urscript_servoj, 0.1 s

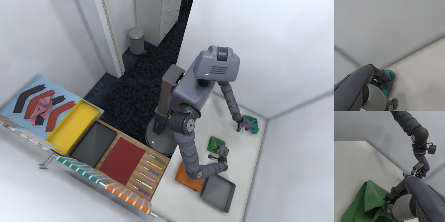R joints 43 27 -81 63 126 -45 -100, 456 -34 854, -3 32 -95, -9 94 32, 0, tips 17 38 124, 22 52 126, 4 48 125, -13 47 122, -27 49 109. L joints 21 31 -50 87 -15 -59 79, 574 231 887, 24 8 -97, -92 -31 -26, 28, tips 15 -25 125, 21 -69 125, 4 -68 125, -12 -68 122, -27 -71 109. Torso joints 889. Base. Camera 48 -497 2085, -10 38 -92, 85 51 12
servoj([0.7484, 0.4724, -1.4220, 1.1041, 2.2034, -0.7789, -1.7409]) # right
rq_move(255) # right
set_thumb([0.017, 0.038, 0.124]) # right
set_index([0.022, 0.052, 0.126]) # right
set_middle([0.004, 0.048, 0.125]) # right
set_ring([-0.013, 0.047, 0.122]) # right
set_little([-0.027, 0.049, 0.109]) # right
servoj([0.3701, 0.5407, -0.8808, 1.5105, -0.2651, -1.0228, 1.3721]) # left
rq_move(180) # left
set_thumb([0.015, -0.025, 0.125]) # left
set_index([0.021, -0.069, 0.125]) # left
set_middle([0.004, -0.068, 0.125]) # left
set_ring([-0.012, -0.068, 0.122]) # left
set_little([-0.027, -0.071, 0.109]) # left
set_torso([0.889])
set_base([0.000, 0.000, 0.0000])

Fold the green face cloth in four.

servoj([0.7025, 0.4499, -1.3618, 1.0075, 2.2486, -0.8474, -1.8529]) # right
set_thumb([0.021, 0.081, 0.097]) # right
set_index([0.017, 0.022, 0.110]) # right
set_middle([0.005, 0.036, 0.118]) # right
set_thumb([0.015, -0.025, 0.124]) # left
set_index([0.021, -0.068, 0.125]) # left
set_ring([-0.013, -0.068, 0.122]) # left
set_little([-0.028, -0.070, 0.109]) # left
set_base([0.000, 0.000, 0.0001])
